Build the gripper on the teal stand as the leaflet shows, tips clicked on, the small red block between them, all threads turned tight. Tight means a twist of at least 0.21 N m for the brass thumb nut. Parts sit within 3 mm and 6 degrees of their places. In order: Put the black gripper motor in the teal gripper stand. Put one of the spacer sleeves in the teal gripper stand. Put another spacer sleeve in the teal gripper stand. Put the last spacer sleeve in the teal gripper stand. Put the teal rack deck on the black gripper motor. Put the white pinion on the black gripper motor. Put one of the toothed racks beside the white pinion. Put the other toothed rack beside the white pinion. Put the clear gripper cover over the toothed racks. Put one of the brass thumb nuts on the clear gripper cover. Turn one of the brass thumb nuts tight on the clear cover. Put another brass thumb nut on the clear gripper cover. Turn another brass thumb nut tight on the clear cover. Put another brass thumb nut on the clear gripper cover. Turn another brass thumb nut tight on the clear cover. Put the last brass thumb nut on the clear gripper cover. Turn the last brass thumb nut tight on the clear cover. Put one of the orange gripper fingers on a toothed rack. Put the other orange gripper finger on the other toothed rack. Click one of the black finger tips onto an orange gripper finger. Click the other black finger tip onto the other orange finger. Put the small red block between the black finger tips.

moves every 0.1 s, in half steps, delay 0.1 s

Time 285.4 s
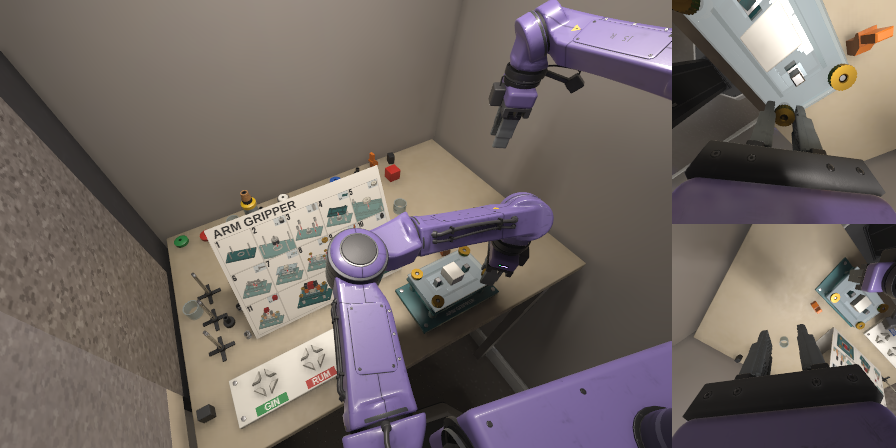C550 R583609399500600500478500402037e623556325 L578667344500600500545500589027e499603316

L500498500498638499500
L500498500498638499500e498552499
L500498500500638500500e501548498
L500498500500638500500e502552496
L500498500500638500500
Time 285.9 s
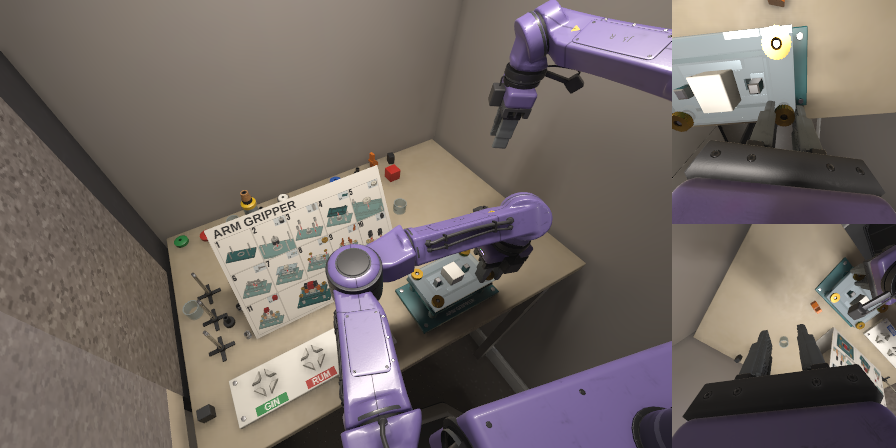C550 R583609399500600500478500402037e623557325 L578667344500600500600500508027e499614316

L500498500500638500500e507550495
L500498500500640500500
L500498500500640500500e511550492
L500498500500640500500
L500498500500630500500e514548489
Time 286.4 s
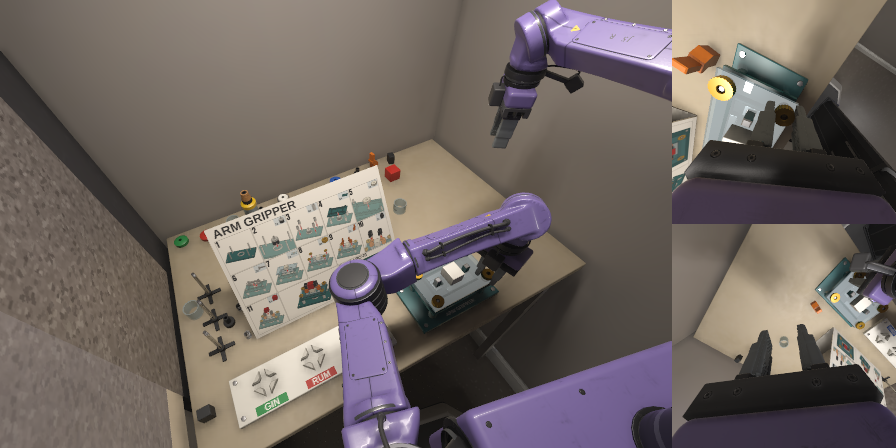C550 R583609399500600500478500402037e623557325 L578667344500600500559500419027e500625315

L500498500500592500500
L500498500500550500500
hold
hold
hold
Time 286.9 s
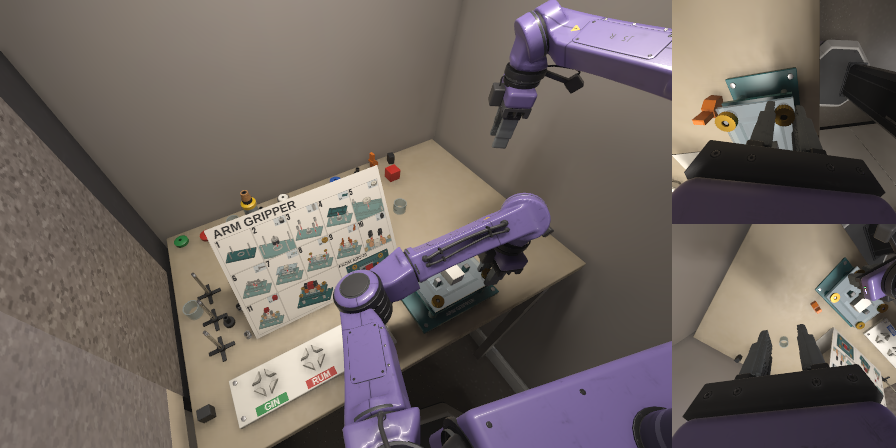C550 R583609399500600500478500402037e623556325 L578667344500600500511500401027e502631314

hold
L500498500500500500510
hold
hold
hold
L501500498500476500500
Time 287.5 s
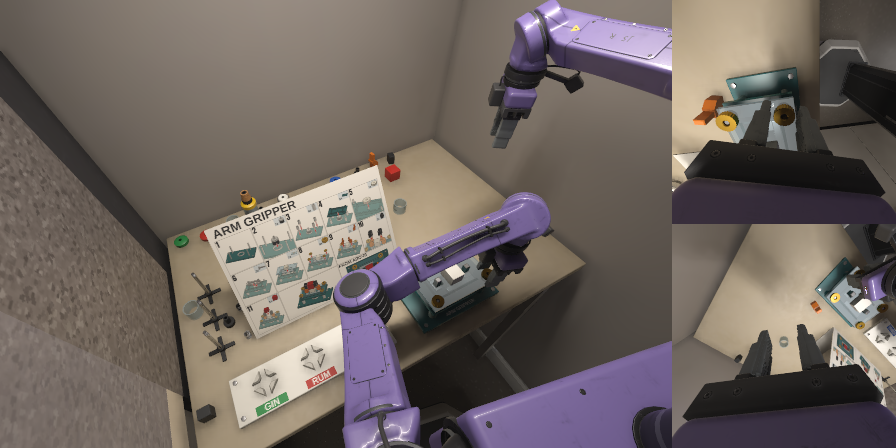C550 R583609399500600500478500402037e623556325 L578667344500600500511500401037e502631314

L501500498500432500500e493478505
L498500499500392500500
L498500499500372500500e487456509
L498500499500364500500
L500500500500362500500e492454507
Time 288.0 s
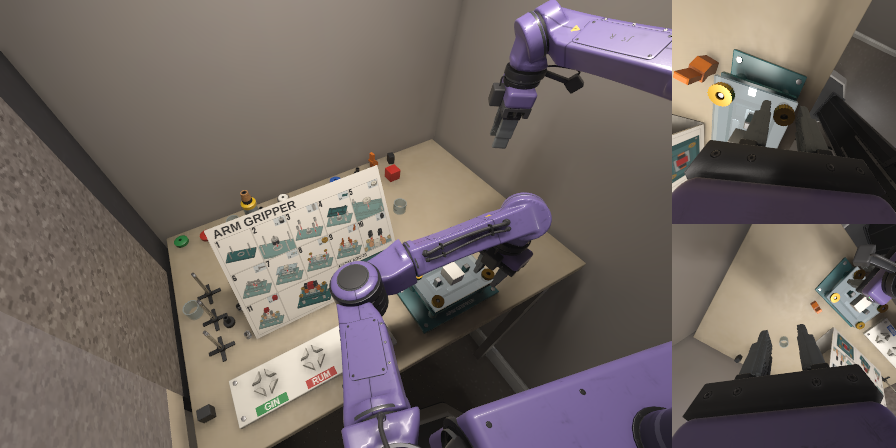C550 R583609399500600500478500402037e623557325 L578667344499600500566500425037e501626315

L500498500500362500500
L500498500500362500500e496456504
L500498500500362500500
L500500500500362500500e495452502
L500500500500362500500e497454501
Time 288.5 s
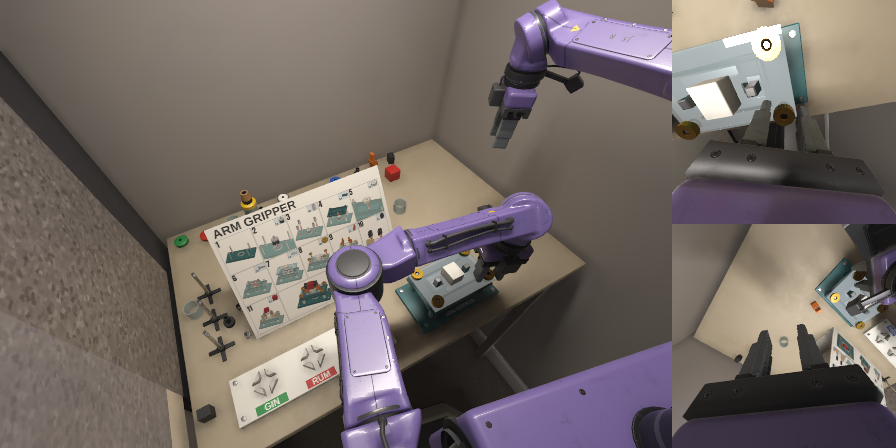C550 R583609399500600500478500402037e623557325 L578667344499600500599501516037e499615316

L500500500500364500500
L500498500500364500500e501450498
L500500500502362501500
L500498500500362500500e504452496
L500498500500362500500
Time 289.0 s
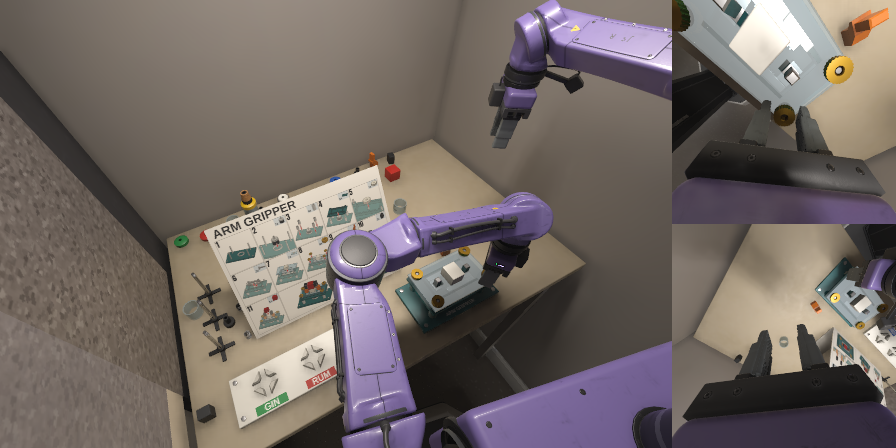C550 R583609399500600500478500402037e623556325 L578667344499600500538500592037e499604316

L500498500500362500500e510454494
L500498500500362500500
L500500500500362500500e514448489
L500500500500364500500
L500500500500364500500e518450487
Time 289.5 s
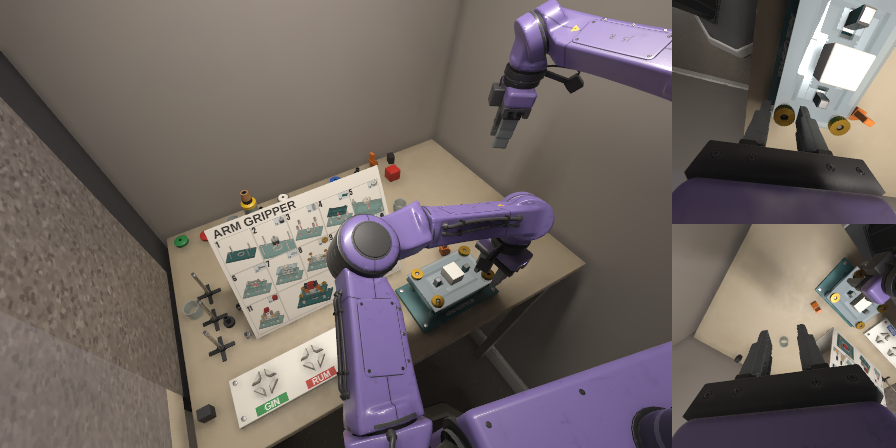C550 R583609399500600500478500402037e623557325 L578667344499600500441500581037e502593315

L500498500500362500500
L500498500500362500500e524450483
L500498500500362500500
L500500500500362500500e531452480
L500500500502362501500
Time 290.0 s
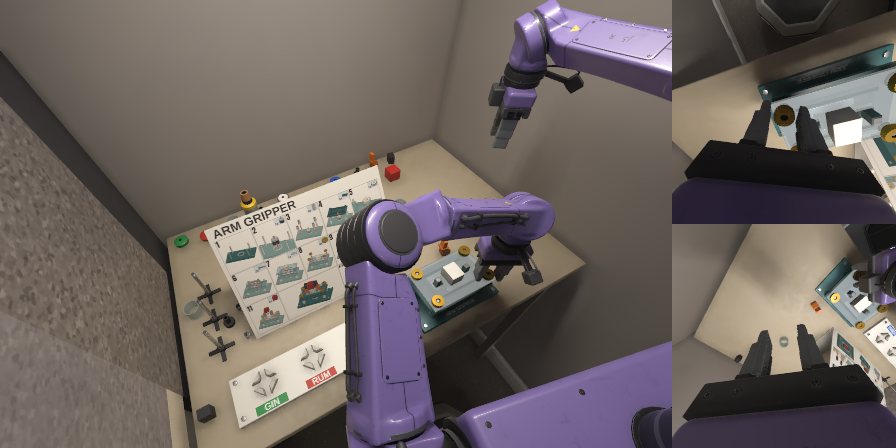C550 R583609399500600500478500402037e623557325 L578667344500600499400499493037e507582311

L500500500502388501500e528462480
L500498500502430501500
hold
hold
L497500501500500500463
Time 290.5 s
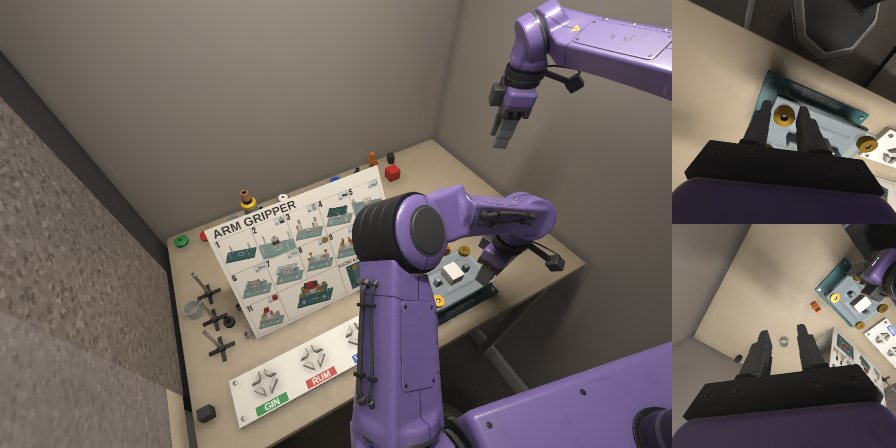C550 R583609399500600500478500402037e623557325 L578667344499600500423499437037e513575308

hold
L500500500
hold
L500500500500524500500
L500500500498568499500
L500500500498606499500e468540520
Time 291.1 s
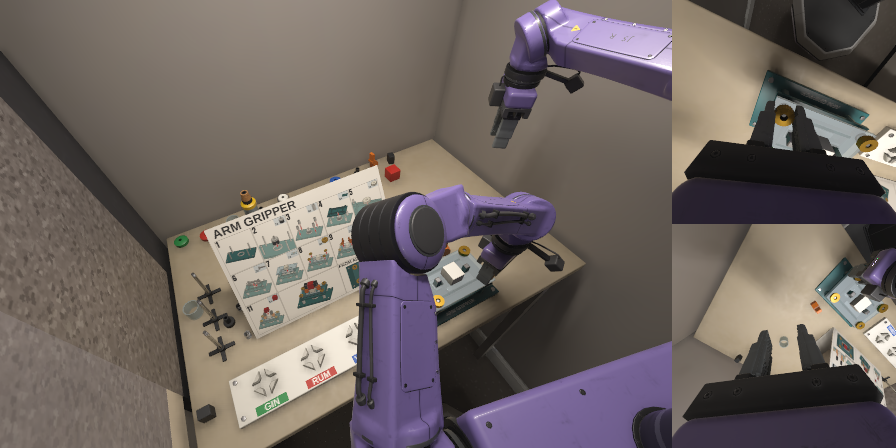C550 R583609399500600500478500402037e623557325 L578667344499600500421499439027e512575308

L500500500498628499500
L500500500498634499500e463556524
L500500500498638499500
L500500500500638500500e469558520
L500500500500638500500
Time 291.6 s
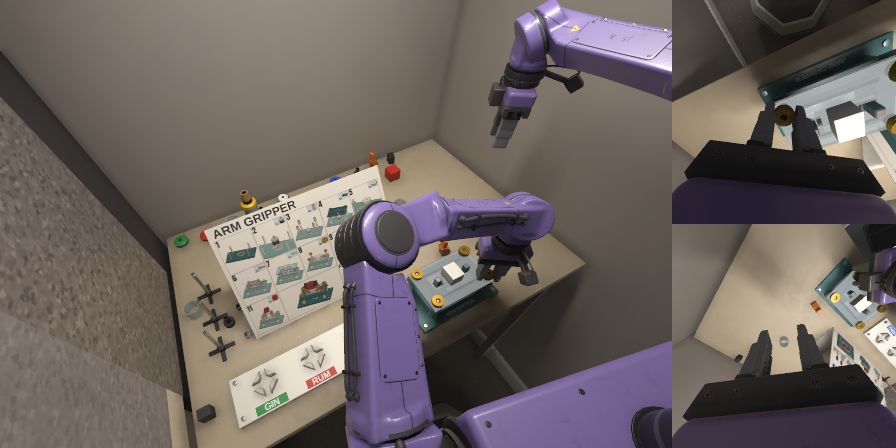C550 R583609399500600500478500402037e623557325 L578667344499600500403499523027e506584312

L500500500498636499500e477558515
L500500500498636499500
L500500500498638499500e481558511
L500500500498638499500
L500500500498638499500e487556507
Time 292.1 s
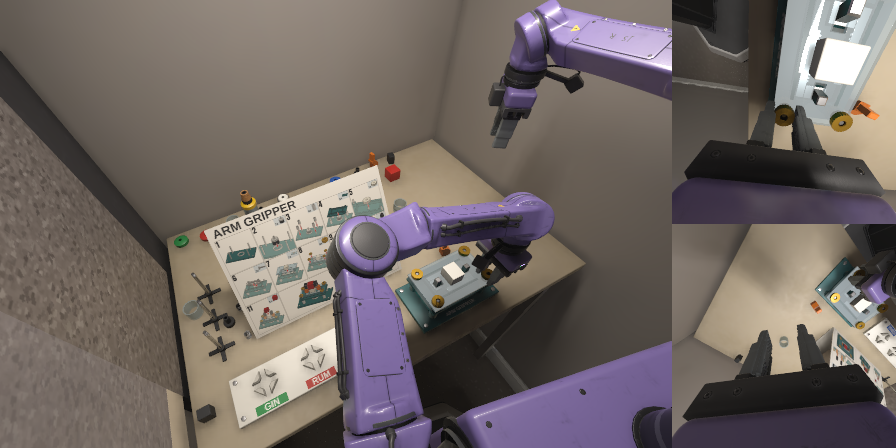C550 R583609399500600500478500402037e623556325 L578667344499600500468500595027e501596315

L500498500498638499500e488558505
L500498500500638500500
L501498498500638500500e498554504
L501498498500638500500
L501498498500638500500e500554500
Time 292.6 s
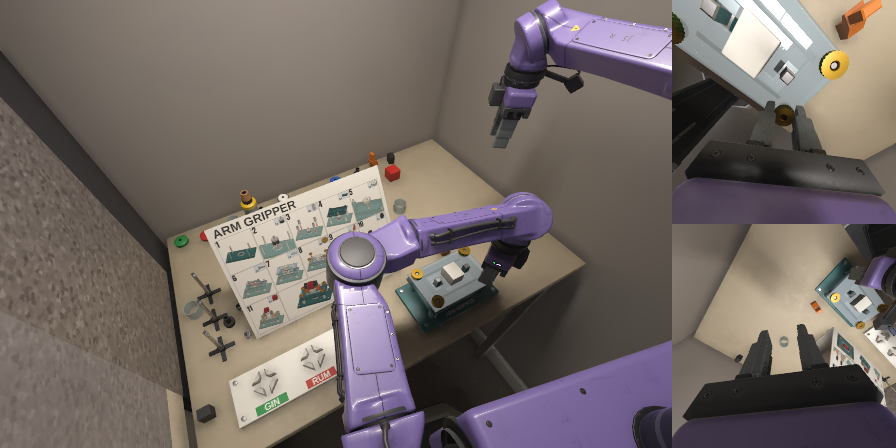C550 R583609399500600500478500402037e623556325 L578667344499600500564500577027e499607316

L501498498500638500500
L501498498500638500500e505552498
L499498497500638500500
L499498497497638501500e507550495
L499498497499638502500
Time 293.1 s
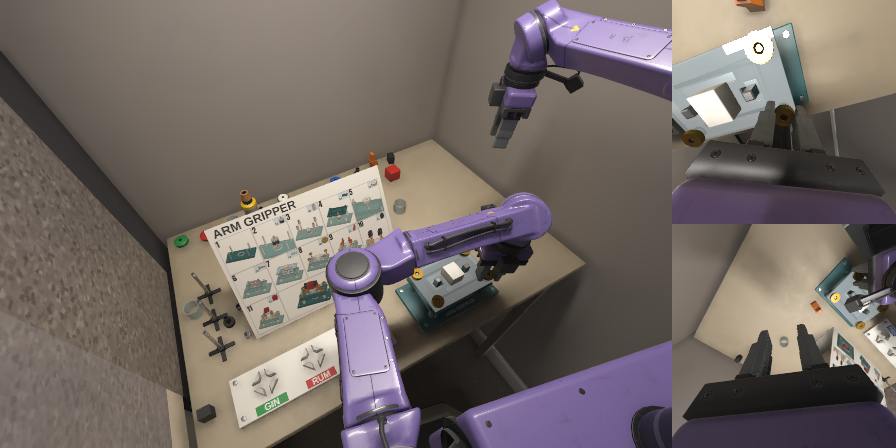C550 R583609399500600500478500402037e623557325 L578667344500600500599500486027e499618316

L499498497500638500500e513552493
L498498499500638500500
L498498499498638499500e513548491
L498498499498612499500
L498498499500570500500
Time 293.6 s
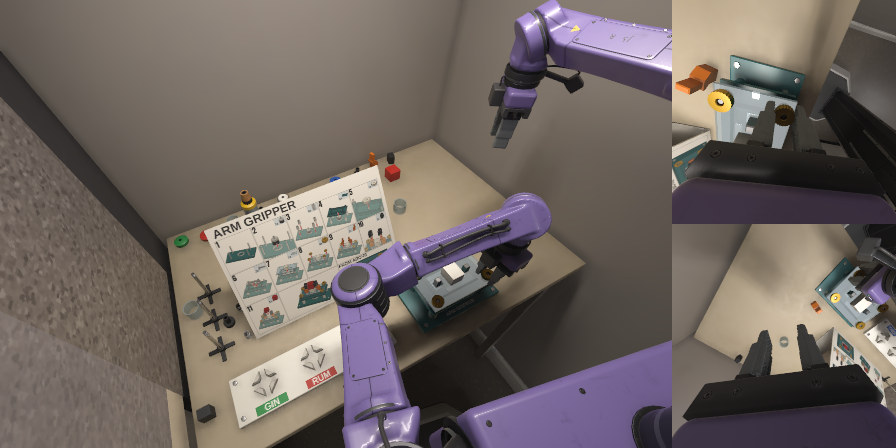C550 R583609399500600500478500402037e623557325 L578667344499600500541500409027e501628315

hold
hold
hold
hold
L498498499500500500510
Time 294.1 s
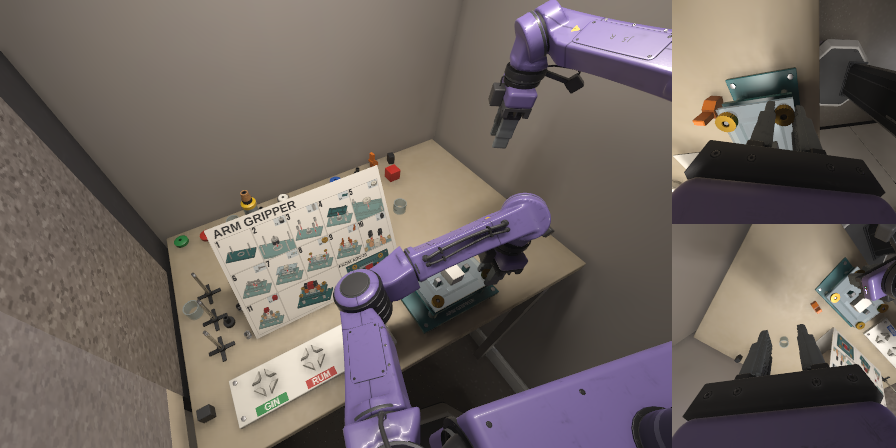C550 R583609399500600500478500402037e623557325 L578667344499600500511500401027e502631314

hold
hold
hold
L501500498500492500500
L501500498500454500500e496488503
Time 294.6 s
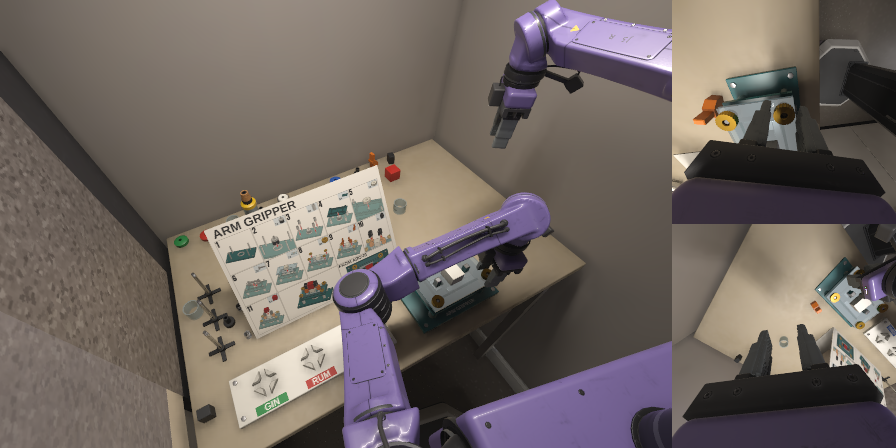C550 R583609399500600500478500402037e623557325 L578667344500600500511500401037e502631314

L501500498500412500500
L500500500500380500500e489460508
L499500502500368500500
L500500500500364500500e492458507
L500498500500364500500
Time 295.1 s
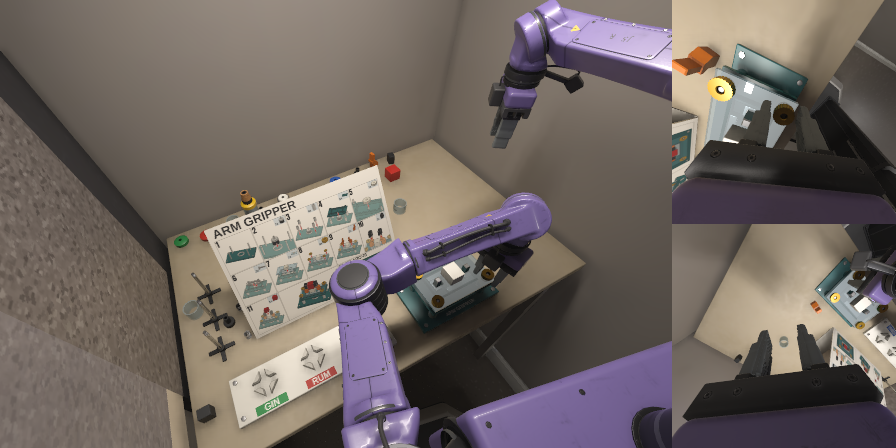C550 R583609399500600500478500402037e623557325 L578667344499600500572500431037e501625315

L500498500500364500500e491454504
L500498500500364500500
L500500500500362500500e498452504
L500498500502362501500
L500500500502364501500e500452500
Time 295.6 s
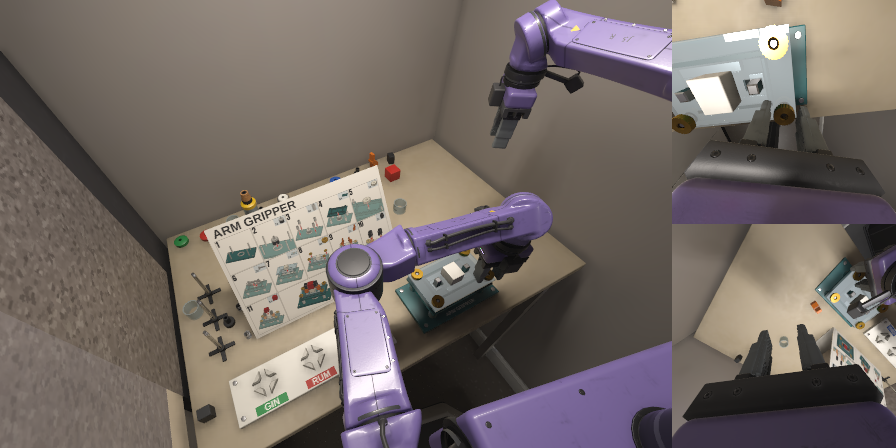C550 R583609399500600500478500402037e623557325 L578667344499600500597501525037e499614316

L500498500500364500500e498456499
Re498496499 L500500500501364498500
L500498500500364500500
L498500499500364500500
L500498500500364500500e510444494
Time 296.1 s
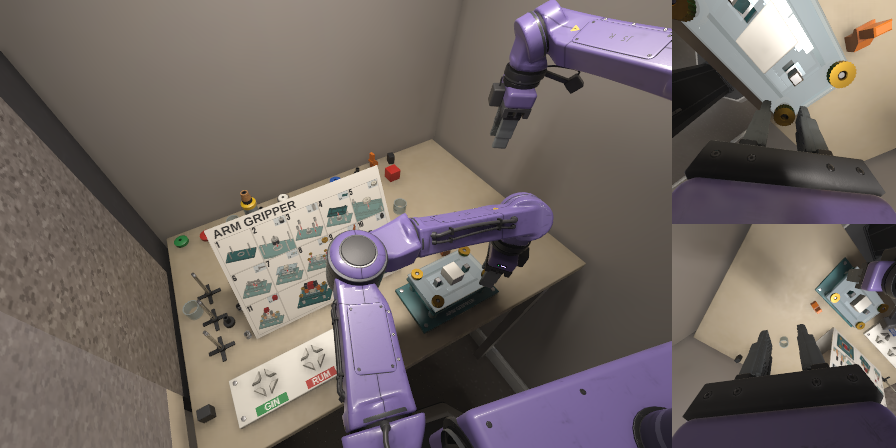C550 R583609399500600500478500402037e623556325 L578667344499600500531500595037e499605316

L500498500500364500500
L500500500500364500500e513452491
L500498500500364500500
L500500500500362500500e517452488
L500498500500362500500
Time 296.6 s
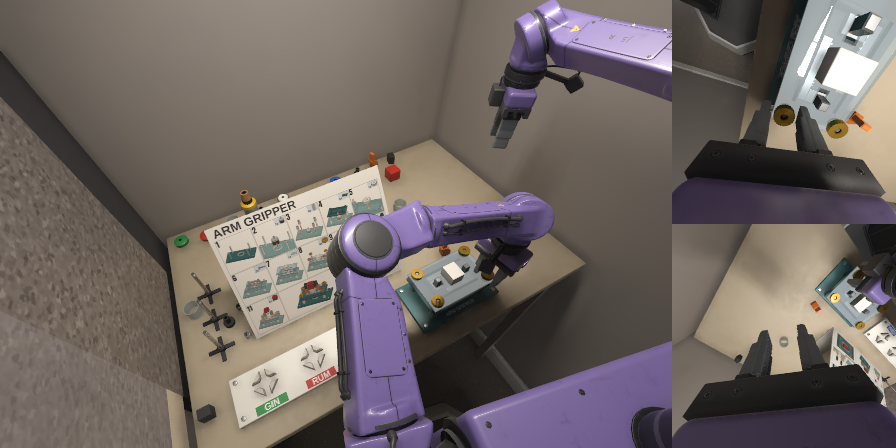C550 R583609399500600500478500402037e623557325 L578667344499600500436500577037e502593314

L500500500500364500500e523450485
L500498500502364501500e524450483
L500500500502364501500
L500498500500364500500e531450478
L500500500501372498500
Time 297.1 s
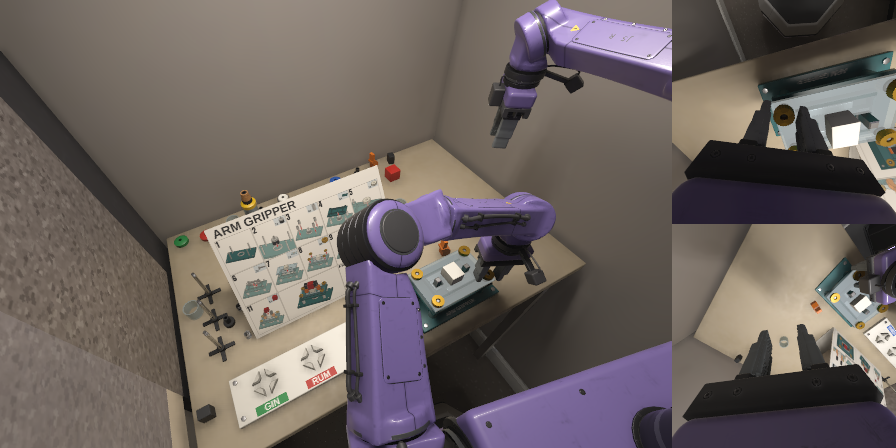C550 R583609399500600500478500402037e623556325 L578667344499600500401499487037e508582311

L500498500501408498500
hold
L500498500500482500500
L497500501500496500463
hold
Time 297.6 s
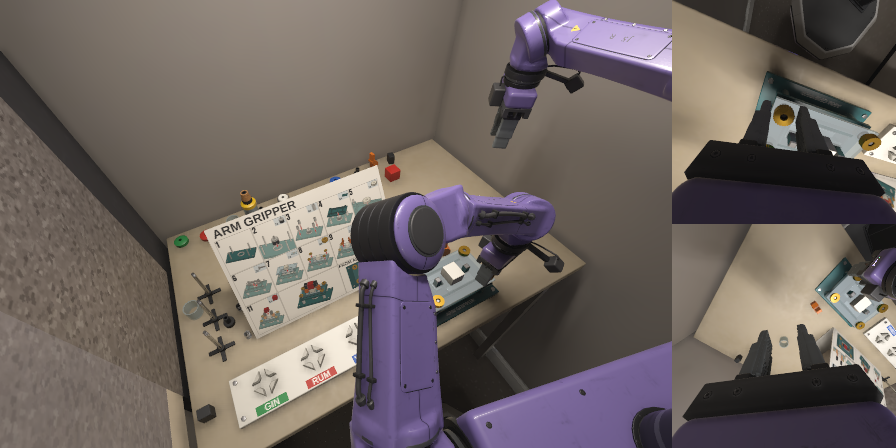C550 R583609399500600500478500402037e623557325 L578667344500600500420500440037e512575308

hold
hold
L500500500500508500500e493508505
L500500500500546500500e483522512
L500500500500588500500
L500500500500620500500e469546522
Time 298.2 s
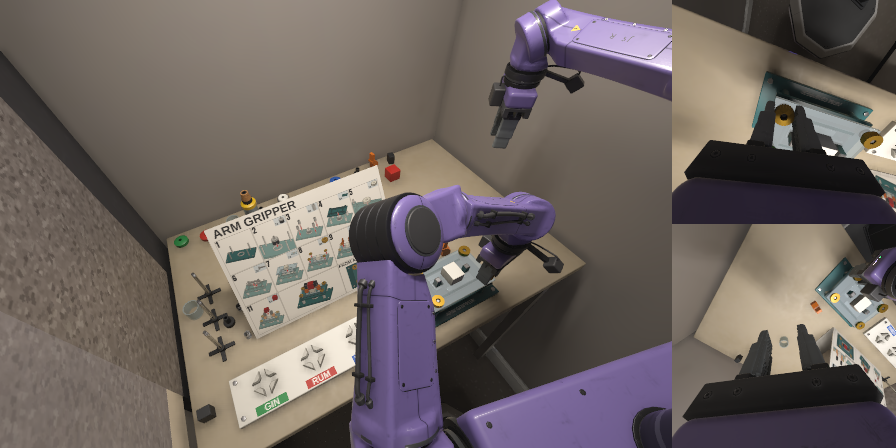C550 R583609399500600500478500402037e623557325 L578667344500600500416500446027e511576308

L500500500500632500500
L500500500500634500500e469554522
L500500500500636500500
L500500500500636500500e475558519
L500500500499636502500
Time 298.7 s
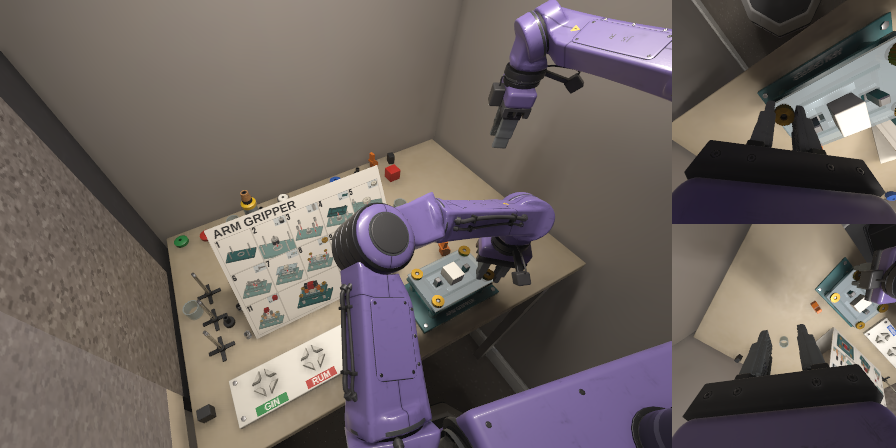C550 R583609399500600500478500402037e623557325 L578667344500600500407500536027e505586313

L500500500499636502500e482558513
L500500500500636500500
L500500500498636499500e484558510
L500500500498636499500
L500500500500636500500e492556507
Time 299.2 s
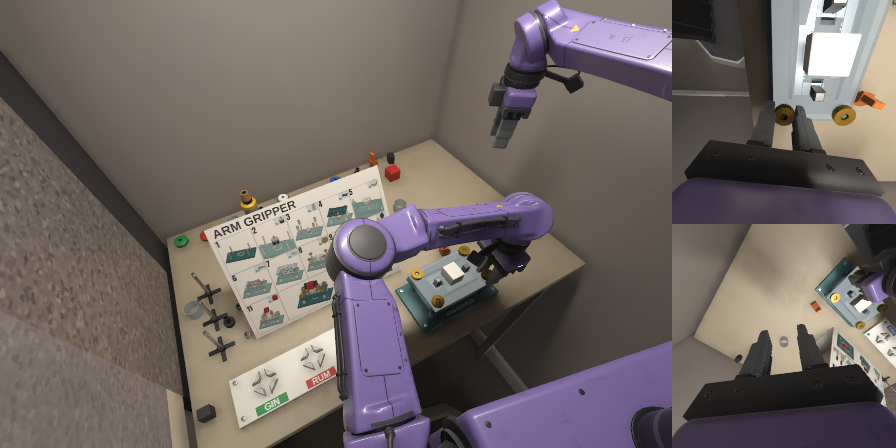C550 R583609399500600500478500402037e623557325 L578667344499600500480500598027e501597315

L500500500500638500500
L501500498498638499500e492556503
L501500498498636499500
L501500498498636499500e502556501
Re500498500 L501500498500636500500
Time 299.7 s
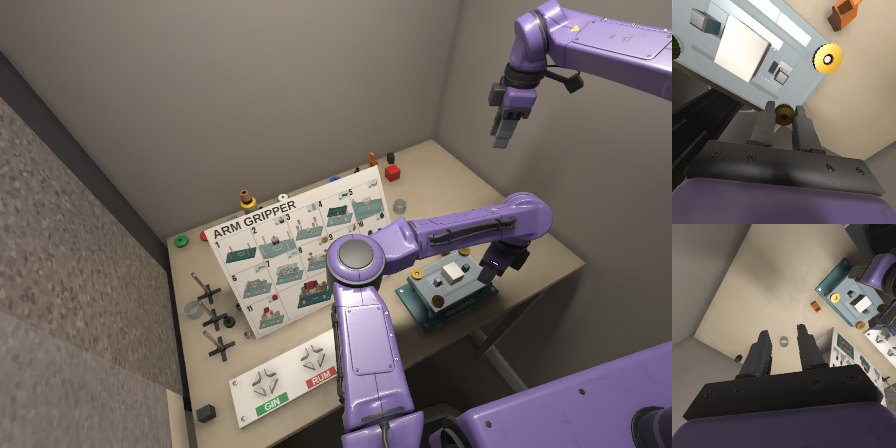C550 R583609399500600500478500402037e623557325 L578667344500600500572500569027e499608316

L501500498500636500500
L501500498500636500500e502548496
L499498497500638500500e506548496
L499498497500638500500
L499498497500638500500e510548494
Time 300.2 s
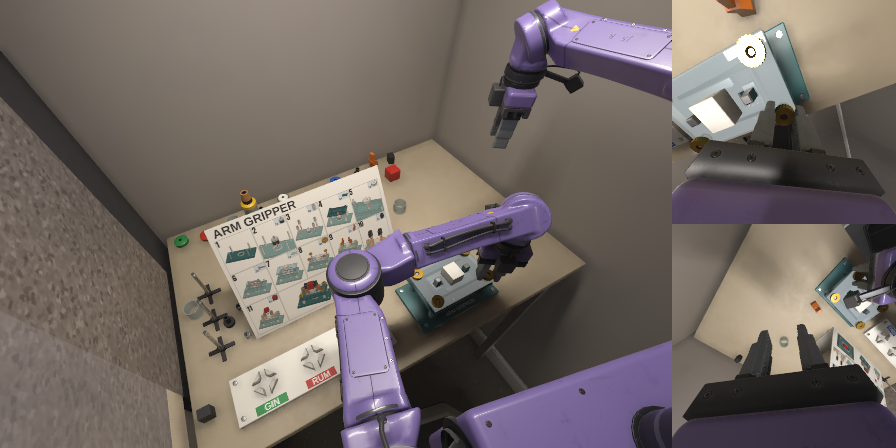C550 R583609399500600500478500402037e623557325 L578667344500600500597500476027e499619316

L499498497500636500500
L499498497500636500500e513548491
L498498499498628499500
L498498499498592499500
hold
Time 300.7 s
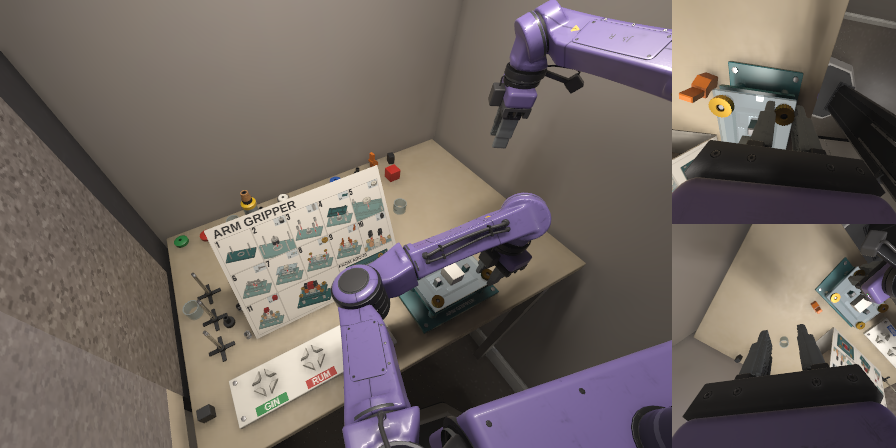C550 R583609399500600500478500402037e623557325 L578667344500600500532500405027e502629314

L498498499500518500500
hold
hold
hold
L498498499499498502511
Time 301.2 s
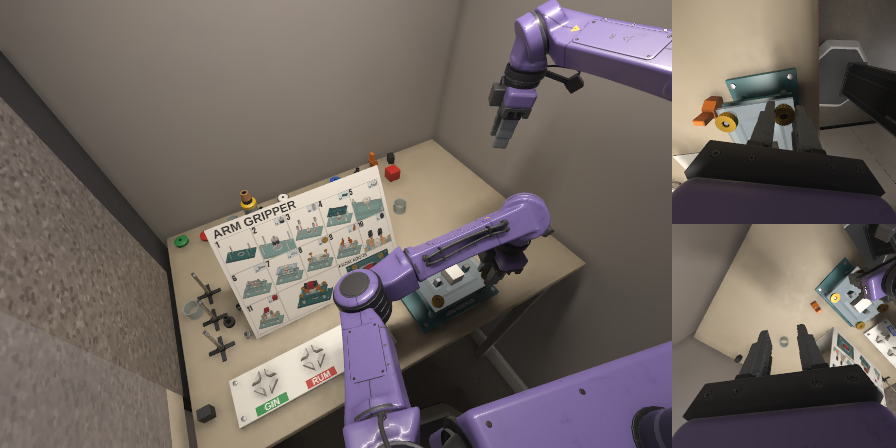C550 R583609399500600500478500402037e623557325 L578667344500600500511500401027e502631314

Le503502499
hold
L501502498500500500500
L503500499500476500500
L501500498500434500500e493480505
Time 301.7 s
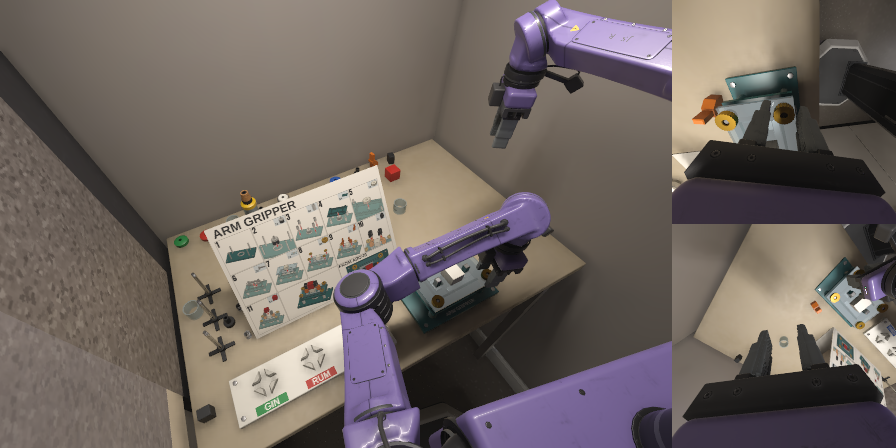C550 R583609399500600500478500402037e623556325 L578667344499600500511500401038e502631314

L500500500500396500500
L498500499500374500500e487456509
L499498502500368500500e487456507
L499498502502366501500
L500500500502366501500e493456505
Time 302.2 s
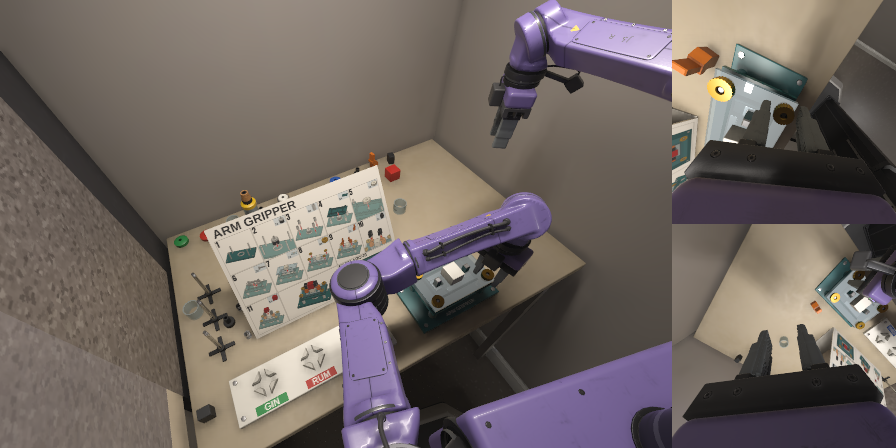C550 R583609399500600500478500402037e623557325 L578667344499600499572500431038e501624315

L500500500502366501500
L501500498501366498500e494456504
L500498500501366498500
L500498500500364500500e496456503
L499498502500364500500
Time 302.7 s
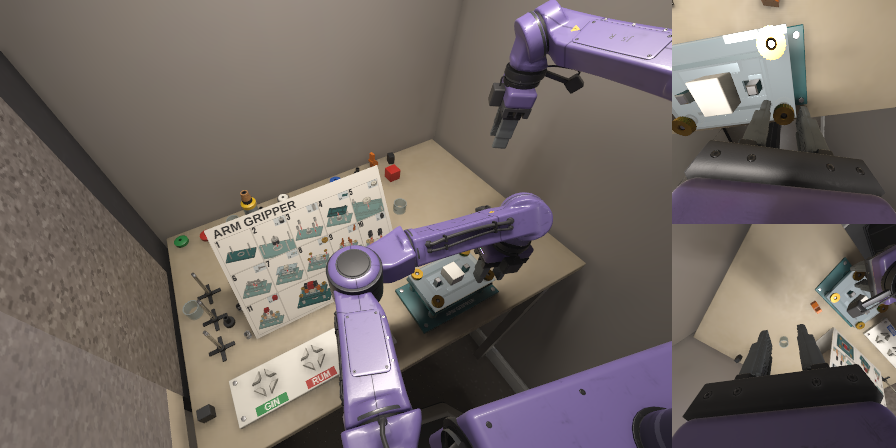C550 R583609399500600500478500402037e623557325 L578667344500600500598500522038e499614316

L500500500500366500500e503452499
L500500500500366500500
L501500498500366500500e506448496
L500498500500366500500e509450496
L500498500500366500500e505456494
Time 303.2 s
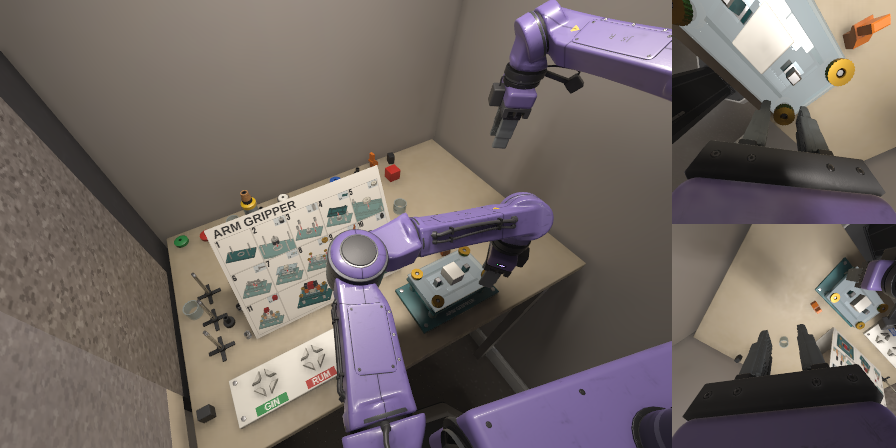C550 R583609399500600500478500402037e623556325 L578667344499600500534500594038e500603316

L500498500500366500500
L498500499500364500500e513448491
L500500500500364500500
L498500499500366500500e517450488
L500498500500366500500
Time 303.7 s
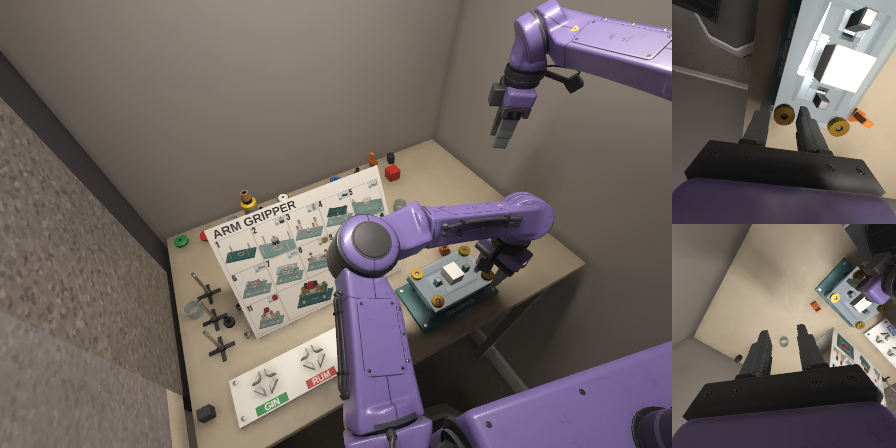C550 R583609399500600500478500402037e623556325 L578667344499600500440500580038e502592314

L500498500500366500500e522452484
L500498500502366501500
L500500500502366501500e528452480
L500500500500366500500
L500500500501388498500
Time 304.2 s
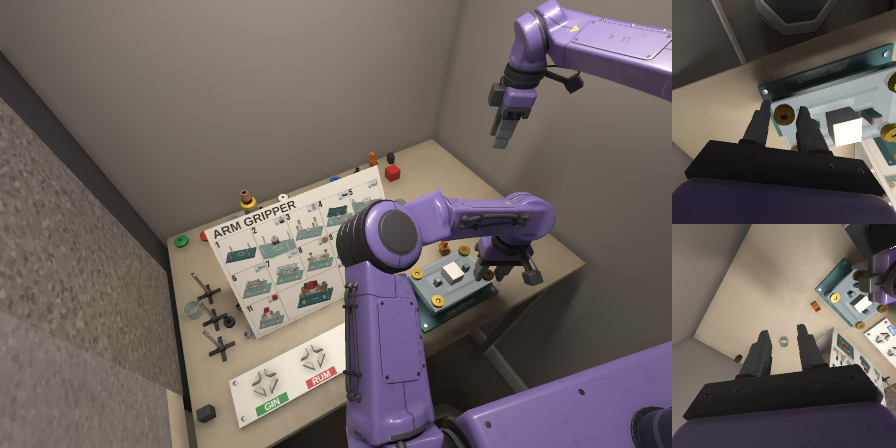C550 R583609399500600500478500402037e623557325 L578667344499600500400499494038e508581311

L499498502501430498500e515476488
hold
L498498499500492500500
L498500499500500500463
hold
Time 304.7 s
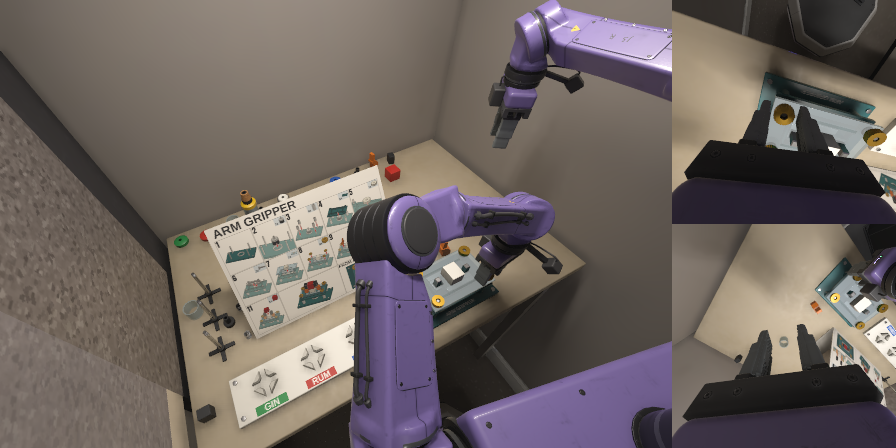C550 R583609399500600500478500402037e623557325 L578667344500600500416500446038e511576308

hold
L500500500
L500500500500524500500
L500500500500566500500e482526513
L500500500500604500500
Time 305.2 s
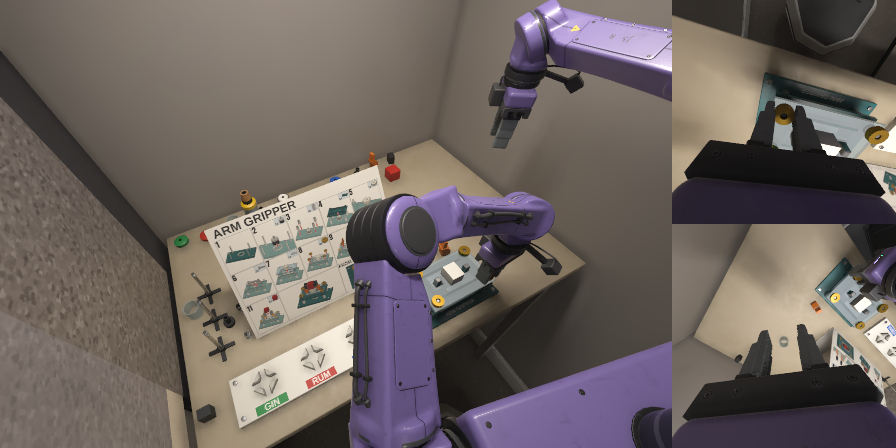C550 R583609399500600500478500402037e623557325 L578667344500600500412500452027e511576308

L500500500500626500500e469550522
L500500500499632502500
L500500500499634502500e472556520
L500500500499634502500
L500500500500634500500e478554516
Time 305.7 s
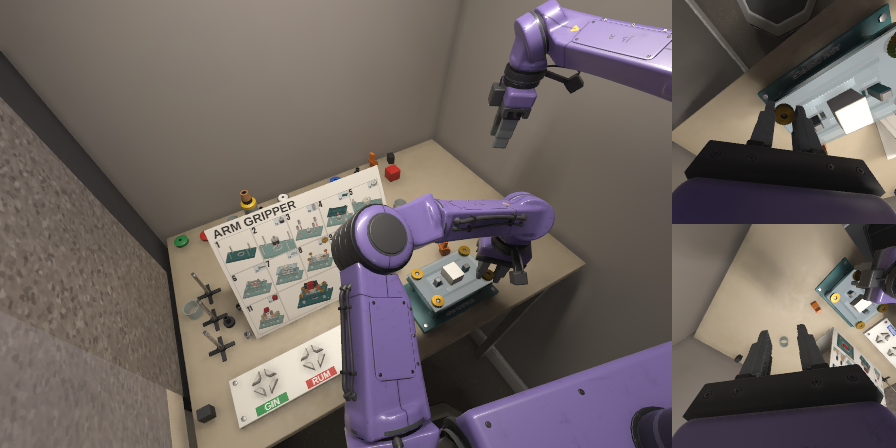C550 R583609399500600500478500402037e623557325 L578667344499600500409500541027e505586312

L500500500500634500500e479556514
L500500500498634499500
L500500500498634499500e484556510
L500500500498634499500
L500500500500636500500e490554506
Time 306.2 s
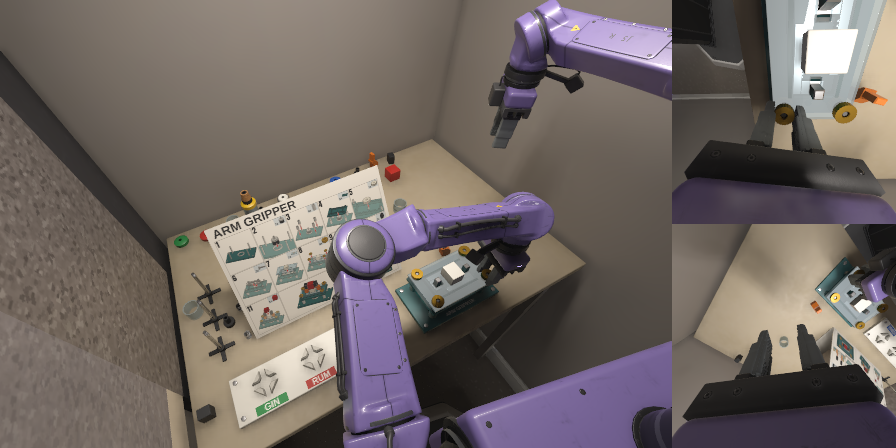C550 R583609399500600500478500402037e623556325 L578667344499600500484500599027e501597315

L500500500500636500500
L500500500500636500500e494552504
L500500500498634499500e498554504
L500500500498634499500
L500500500500634500500e498554499
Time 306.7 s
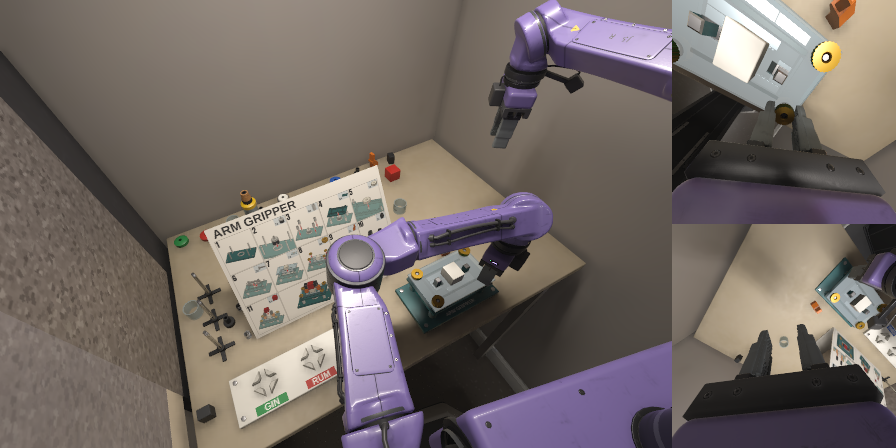C550 R583609399500600500478500402037e623557325 L578667344500600500575500567027e499608316

L500500500500634500500
L500500500500634500500e504550497
L500500500500634500500e506550496
L500500500500636500500
L500500500500636500500e510550494
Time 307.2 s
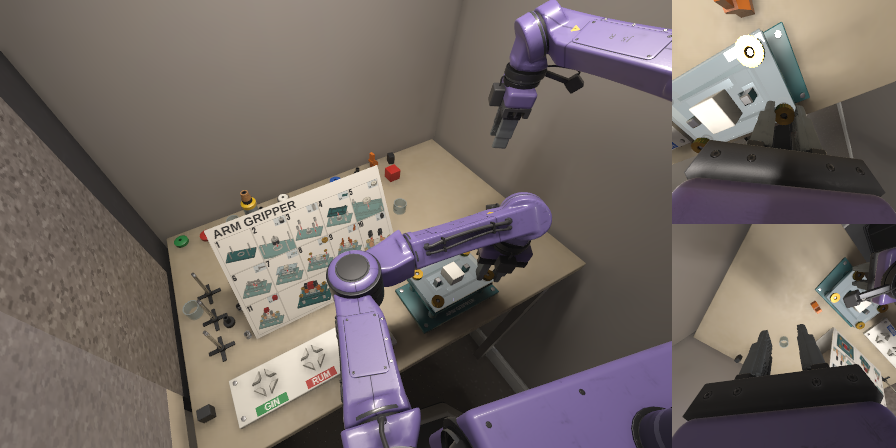C550 R583609399500600500478500402037e623557325 L578667344500600500597500474027e499618316

L500498500500636500500
L500498500500634500500e513550491
L500498500500634500500
L500498500500610500500e513540491
L500498500500570500500
